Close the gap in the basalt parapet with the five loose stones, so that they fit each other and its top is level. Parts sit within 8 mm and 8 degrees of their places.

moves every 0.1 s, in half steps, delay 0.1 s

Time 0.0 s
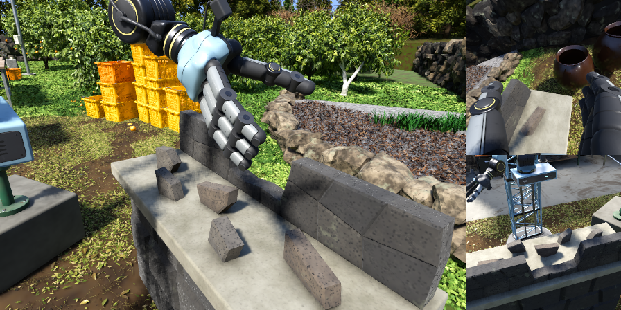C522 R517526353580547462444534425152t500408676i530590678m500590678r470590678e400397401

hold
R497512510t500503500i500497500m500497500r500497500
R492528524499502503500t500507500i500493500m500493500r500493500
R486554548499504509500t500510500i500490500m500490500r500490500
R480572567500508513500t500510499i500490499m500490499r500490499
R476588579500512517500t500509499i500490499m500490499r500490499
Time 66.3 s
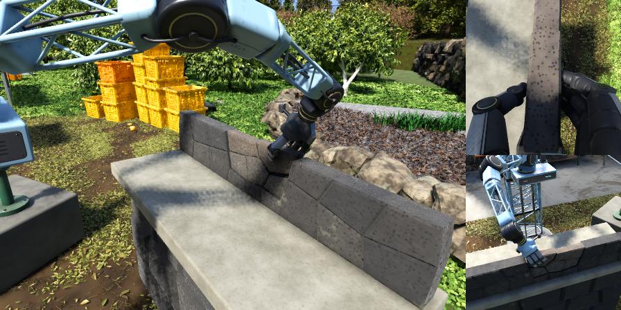C522 R544593477471587539580500560052t500462675i530537678m500537678r470537677e482488380

R500500496
hold
hold
hold
R499500498t500519495i500489498m500490498r500490498
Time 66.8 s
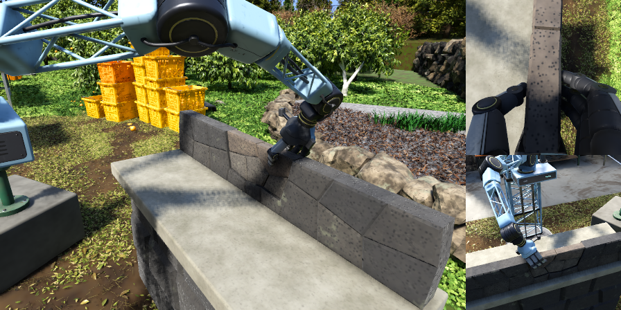C522 R544596476471587540581500559052t500462675i530537678m500537678r470537677e482489380

Rt500506499i500496500m500496500r500497500
Rt500499500i500501500m500501500r500501500
hold
Ri500501500m500501500r500501500
Rt500500499i500501500m500501500r500501500
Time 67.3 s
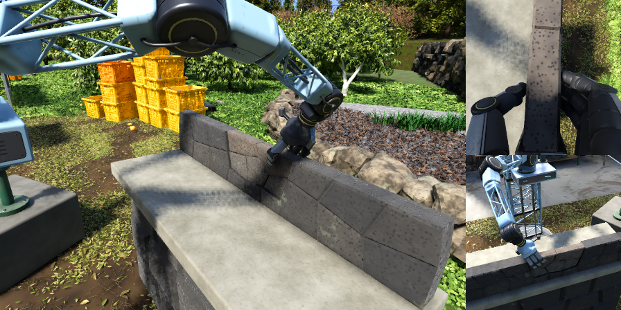C522 R544596476471587540581500559056t500459676i530539678m500538678r470538678e482489380

Rt500498500i500503500m500503500r500503500
Rt500493500i500507500m500507500r500507500
Rt500488500i500510500m500510500r500510500
R500502500t500488500i500511500m500511500r500512500
Rt500491500i500509500m500509500
R500502500
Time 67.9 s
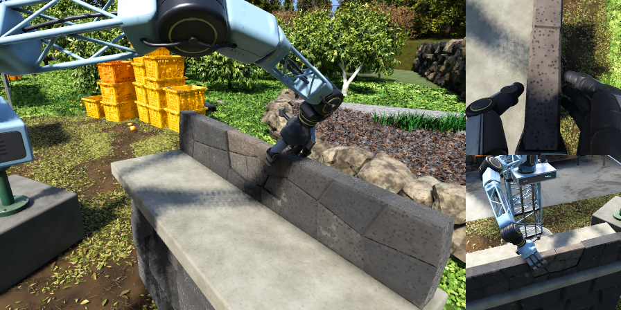C522 R544596476471587540581500559078t500448675i530549678m500549678r470550678e482489380

hold
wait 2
R498472501
R496444500
R488408496500508500500
R475396490503520501500e471412451
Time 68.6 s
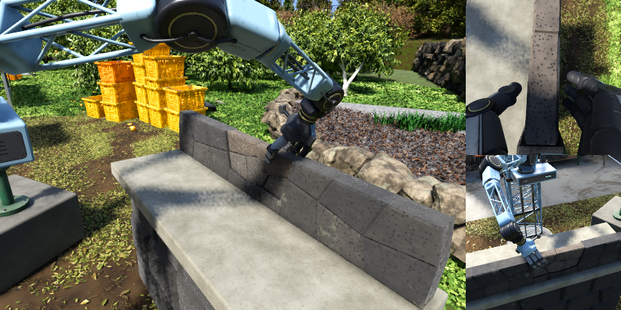C522 R544591476471587540581500559085t500445675i530553678m500553678r470553678e482486379

R461392480505536502500
R446402469508548504500
R433422463508552504500
R424440462510550503500
R424460462510542503500
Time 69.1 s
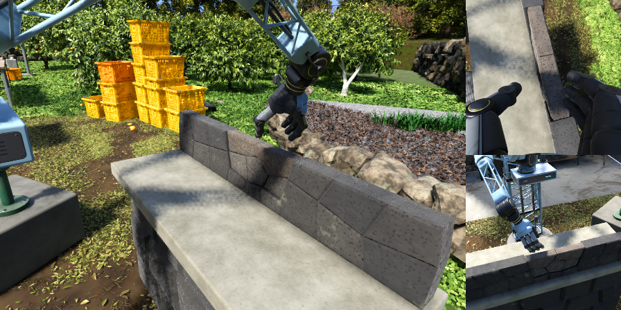C522 R534568471484585550595499531085t500445675i530553678m500553678r470553678e470459363

R429472464508534504500
R442484470505522502500
R458492479503514501500e468470471
R476498487
R489500493
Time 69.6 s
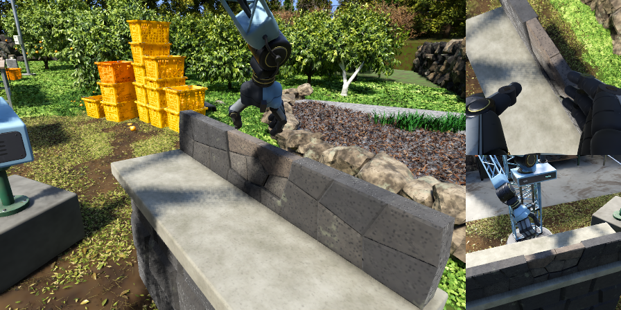C522 R518561463498582557600499505085t500445675i530553678m500553678r470553678e455441350

hold
hold
hold
hold
hold
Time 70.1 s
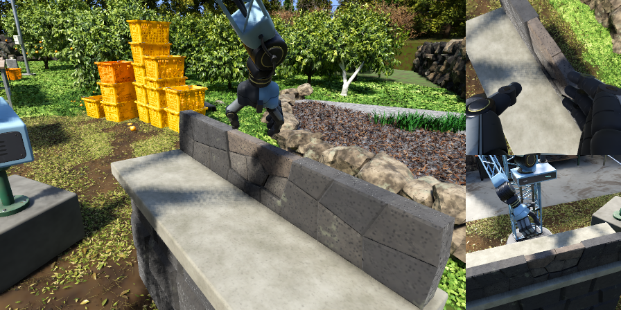C522 R517561462498582557600499504085t500445675i530553678m500553678r470553678e454440349

hold
hold
hold
hold
hold
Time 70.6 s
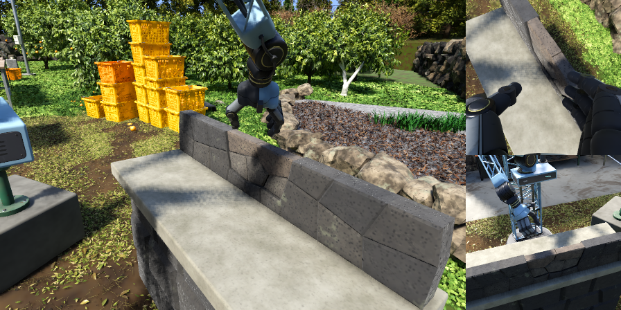C522 R517561462498582557600499504085t500445675i530553678m500553678r470553678e454440349

done
